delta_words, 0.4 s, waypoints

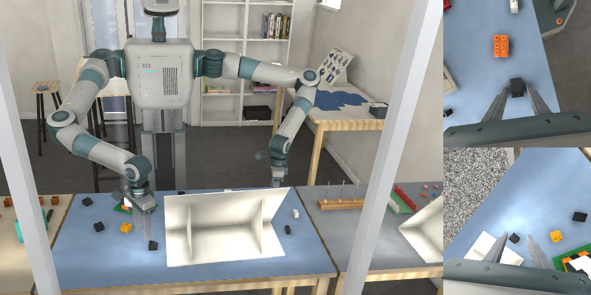R -249 849 1003, 0 100 0, -63 0 77, 52. L 260 918 1343, 0 100 0, 6 0 100, 52. Base. Camera 934, 1 45 89, 100 -3 0

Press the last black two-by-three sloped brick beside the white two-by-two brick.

R right 0 L down 1 tipaway 0 close 40 B500500500
